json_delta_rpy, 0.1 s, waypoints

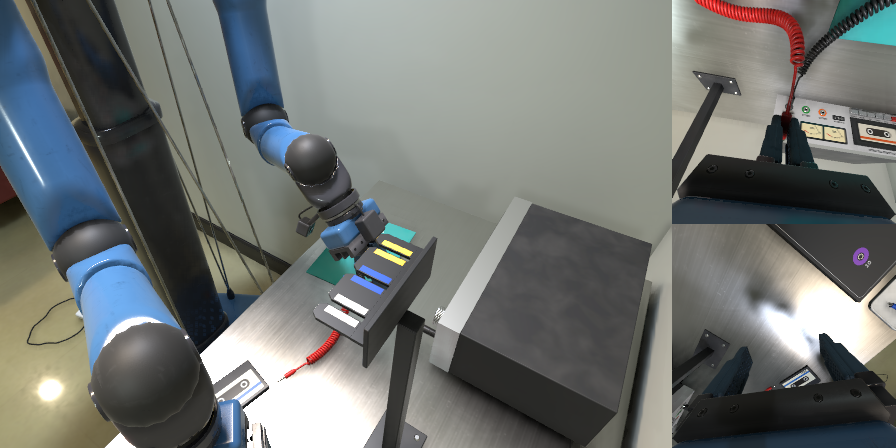R 550 -353 133, 6 0 -100, -68 -73 -4, 94. L 552 1 134, 64 -2 -77, 1 100 -1, 11. Camera 754 -402 653, -44 60 -67, 82 58 -2

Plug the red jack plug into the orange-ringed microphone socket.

{"right": {"rotation": {"roll": 0.0, "pitch": 0.1, "yaw": 0.8}}, "left": {"position": {"x": 1.1, "y": 4.6, "z": -6.1}, "rotation": {"roll": 0.5, "pitch": 1.4, "yaw": 0.7}, "grip": 0.00}}
